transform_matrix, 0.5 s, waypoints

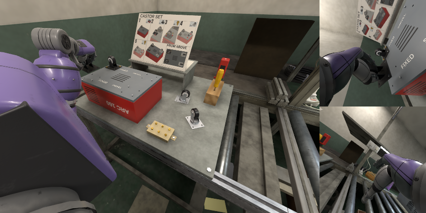R 550 -239 199, 70 12 -71, 70 13 71, 96, tips 15 -12 123, 21 106 124, 4 106 125, -13 107 122. L 312 717 249, -1 69 -72, -93 -27 -25, 26, tips 15 -26 124, 24 -65 125, 6 -69 125, -10 -43 56. Base. Head 46 41. Camera 166 61 462, 52 54 -66, 72 -69 0
right matrix: -0.177 0.695 0.697 0.550 0.984 0.125 0.124 -0.239 -0.001 0.708 -0.707 0.199; gripper: 0.096; thumb: 0.015 -0.012 0.123; index: 0.021 0.106 0.124; middle: 0.004 0.106 0.125; ring: -0.013 0.107 0.122
left matrix: 0.366 -0.931 -0.012 0.312 -0.668 -0.272 0.693 0.717 -0.648 -0.245 -0.721 0.249; gripper: 0.026; thumb: 0.015 -0.026 0.124; index: 0.024 -0.065 0.125; middle: 0.006 -0.069 0.125; ring: -0.010 -0.043 0.056
base: 0.000 0.000 0.000
head: 0.806 0.715

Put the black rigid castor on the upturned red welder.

right matrix: -0.176 0.696 0.696 0.550 0.984 0.125 0.123 -0.239 -0.001 0.707 -0.707 0.199
left matrix: 0.373 -0.927 -0.029 0.301 -0.658 -0.287 0.697 0.737 -0.654 -0.241 -0.717 0.215; gripper: 0.011; thumb: 0.021 -0.063 0.108; index: 0.021 -0.044 0.117; middle: 0.005 -0.052 0.118; ring: -0.010 -0.043 0.055
